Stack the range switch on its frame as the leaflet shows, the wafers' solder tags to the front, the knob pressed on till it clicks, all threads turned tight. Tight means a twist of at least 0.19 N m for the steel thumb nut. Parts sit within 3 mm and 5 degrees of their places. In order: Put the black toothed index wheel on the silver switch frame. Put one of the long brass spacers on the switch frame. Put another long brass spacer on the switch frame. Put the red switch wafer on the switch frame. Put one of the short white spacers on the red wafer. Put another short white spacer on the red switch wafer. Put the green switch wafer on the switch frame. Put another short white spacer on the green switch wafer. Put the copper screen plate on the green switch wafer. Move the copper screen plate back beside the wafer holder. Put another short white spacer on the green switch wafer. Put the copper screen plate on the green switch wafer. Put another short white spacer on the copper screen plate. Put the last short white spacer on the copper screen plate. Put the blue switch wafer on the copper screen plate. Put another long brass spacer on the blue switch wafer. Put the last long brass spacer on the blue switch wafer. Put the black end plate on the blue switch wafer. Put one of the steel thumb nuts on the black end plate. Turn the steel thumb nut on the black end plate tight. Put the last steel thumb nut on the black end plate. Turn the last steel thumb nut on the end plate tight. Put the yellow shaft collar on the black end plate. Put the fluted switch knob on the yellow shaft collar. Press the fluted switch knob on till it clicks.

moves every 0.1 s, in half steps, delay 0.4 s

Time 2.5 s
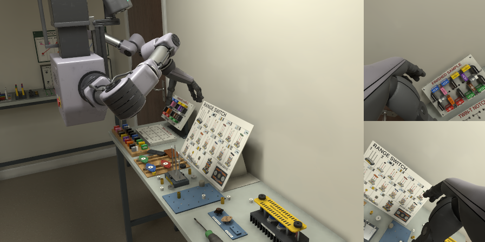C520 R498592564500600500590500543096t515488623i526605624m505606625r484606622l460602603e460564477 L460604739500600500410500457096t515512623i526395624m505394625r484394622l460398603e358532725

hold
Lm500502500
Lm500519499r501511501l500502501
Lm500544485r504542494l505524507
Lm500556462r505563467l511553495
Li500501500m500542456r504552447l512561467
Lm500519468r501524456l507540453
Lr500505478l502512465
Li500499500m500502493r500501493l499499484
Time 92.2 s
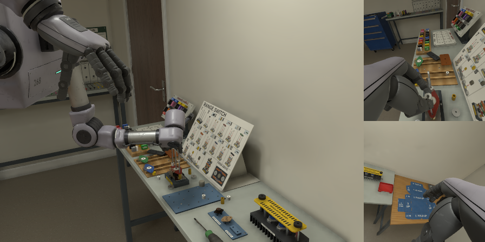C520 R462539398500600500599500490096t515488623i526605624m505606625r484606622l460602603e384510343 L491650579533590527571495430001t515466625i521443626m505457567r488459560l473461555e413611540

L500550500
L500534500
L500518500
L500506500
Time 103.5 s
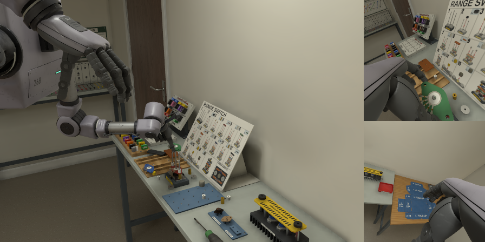C520 R462539398500600500599500490096t515488623i526605624m505606625r484606622l460602603e384510343 L484649589531595505523497403045t514494624i524414626m505455563r488457556l472459551e393608560

L500500500
hold
hold
hold
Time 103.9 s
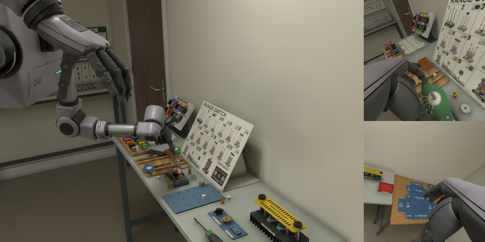C520 R462539398500600500599500490096t515488623i526605624m505606625r484606622l460602603e384510343 L483651589531595505523497403045t514494624i524414626m505455563r488457556l472459551e392608559

L500516500t502492500i499508500
L500532500t502494500i499506500
L500546500t502495500i499504500m500501502r500501501l500501501
L500552500t501497500i499503500m500501503r500501502l500501502
L500552500i499502500m500501504r500502503l500502503
L500552500t501499500m500501504r500501504l500501503
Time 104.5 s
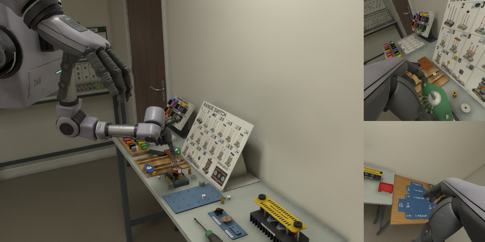C520 R462539398500600500599500490096t515488623i526605624m505606625r484606622l460602603e384510343 L483653589531595505523497403045t515494624i524414626m505455563r488457556l472459551e392608559

L499544499t499498500i500502500l500501503
L499532499t499499500m500500503r500500503l500501503
L500516500r500501502
L500506500m500500502r500501502
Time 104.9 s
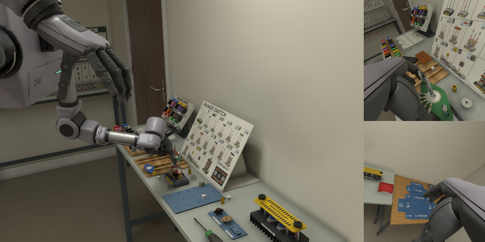C520 R462539398500600500599500490096t515488623i526605624m505606625r484606622l460602603e384510343 L484664589531595505523497403042t516492624i524415626m505456566r488459558l473461553e393609557

Lm500500502l500500501
Lr500500501
Lr500500501l500500501
hold
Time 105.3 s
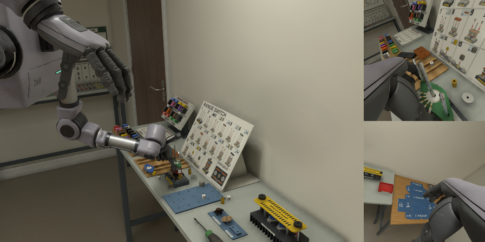C520 R462539398500600500599500490096t515488623i526605624m505606625r484606622l460602603e384510343 L484670589531595505523497403041t515492624i524415626m505456570r489459562l473462556e394609555

Lt500502500i500499500m500500501r500500501l500500501
Lt500507500i501494500m500500502r500500502l500500502
Lt500510500i501490500m500500503r500500502
Lr500500502
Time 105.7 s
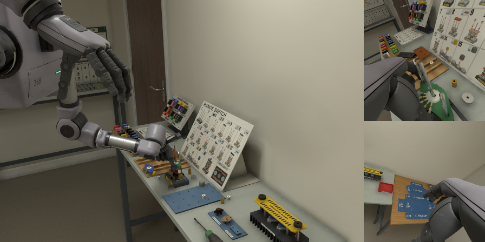C520 R462539398500600500599500490096t515488623i526605624m505606625r484606622l460602603e384510343 L483670589532595505523497403041t515492624i524415626m505456571r489460563l473462557e394609555

hold
hold
hold
hold
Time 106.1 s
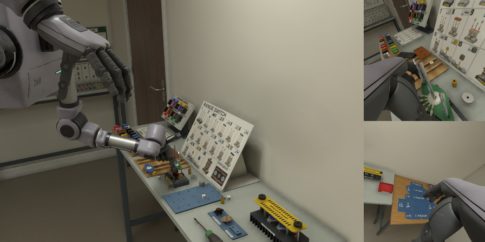C520 R462539398500600500599500490096t515488623i526605624m505606625r484606622l460602603e384510343 L483670589532595505523497403053t515499624i525408626m505456574r489460565l473462559e394609555

hold
L486494497
L473490495500502500500
L472490496500504500500
L479492501500506500500
L481492509500514503500
L480492519500524506500t500498500i500502500
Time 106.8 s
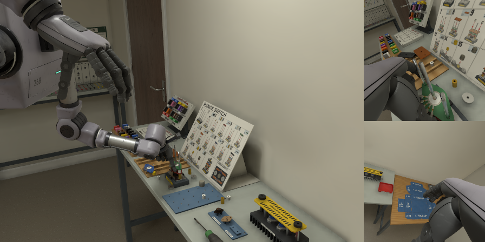C520 R462539398500600500599500490096t515488623i526605624m505606625r484606622l460602603e384510343 L483670589532595505523497403056t515502624i525405626m505456574r489460566l473462559e393609555

L481490529501530504500t500495500i499506500
L481490535501534504500t500492500i499509500
L481492535501534507500t500490500i499510500
L483492535501536507500t500489500i499511500
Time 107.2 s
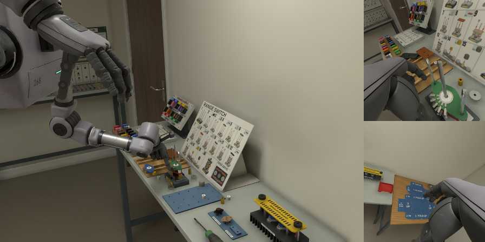C520 R462539398500600500599500490096t515488623i526605624m505606625r484606622l460602603e384510343 L477668589531595503518497402056t515502624i525405626m505456574r489460566l473462559e386607557

L489494535503536506500t500489500i499511500
L492494538503534506500t500490500i499511500
L495498541504534507500t500491500i499511500
L497500541504534507500t500492500i499507500
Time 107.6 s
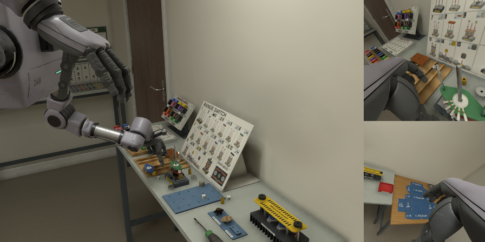C520 R462539398500600500599500490096t515488623i526605624m505606625r484606622l460602603e384510343 L474666594528596498498498400047t515496624i524412626m505456574r489460566l473462559e379601569

L503504544507536507500t500492500i499505500
L511506547507534507500t500501500
L520512550508534509500t500501500i500503500m500500499r500500499
L528516550508534509500t500499500m500501500r500501500
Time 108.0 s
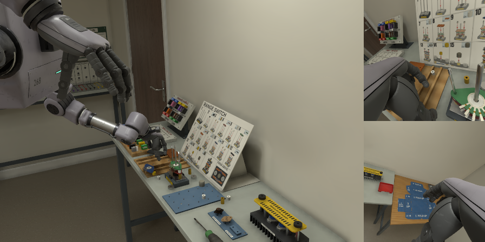C520 R462539398500600500599500490096t515488623i526605624m505606625r484606622l460602603e384510343 L471665603521598493469500405025t515482624i523427626m505456574r489460566l473462559e375592583

L537522553510534507500t500498500
L545526557510534507500t500497500i500501500m500500499r500500499
L548528554510530507500m500499500r500499500
L549528550510528507500t500498500i500501500
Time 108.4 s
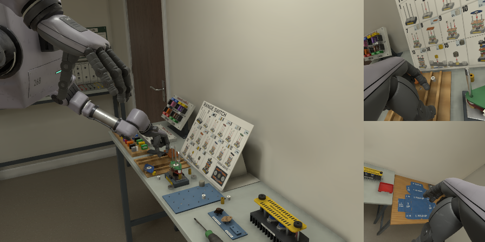C520 R462539399500600500599500490096t515488623i526605624m505606625r484606622l460602603e384510343 L473667613513599494445502416019t515479625i522433626m505456574r489460566l473462559e378586593

L538522538508524506500t500497500i500499500m500500501r500500501
L528516526507518504500i500499500
L514508515
hold
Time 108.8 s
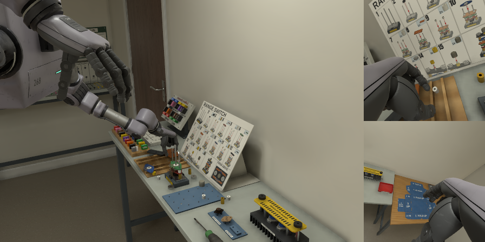C520 R462539398500600500599500490096t515488623i526605624m505606625r484606622l460602603e384510343 L480671623507600497428503430016t515476625i522434626m505457574r489460565l473462559e388588595

hold
hold
L503514494
L505526490
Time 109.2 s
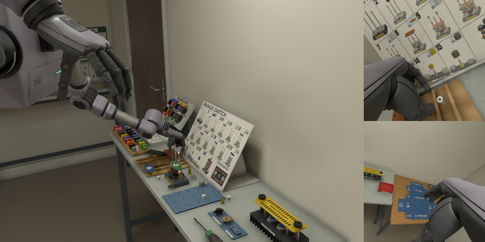C520 R462539398500600500599500490096t515488623i526605624m505606625r484606622l460602603e384510343 L488676631503600502418503442013t515473625i522434626m505456575r489460566l473462559e397592593

L506532486
L506532492
L504528496
L502522496
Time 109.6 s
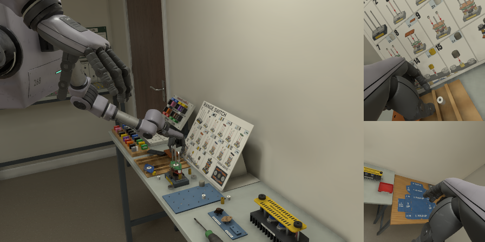C520 R462539399500600500599500490096t515488623i526605624m505606625r484606622l460602603e384510343 L488676631503600502419503442013t515473625i522434626m505456575r489460566l473462559e398592592

L499512499
hold
hold
Lt500498500i500502500
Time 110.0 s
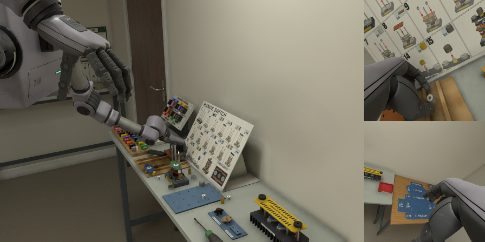C520 R462539398500600500599500490096t515488623i526605624m505606625r484606622l460602603e384510343 L489683629503600502419503442013t515473625i522434626m505456575r489460566l473462559e402597587

Lt500494500i500505500
hold
Lt500494500i499505500
Lt500495500i499506500
Lt500495500
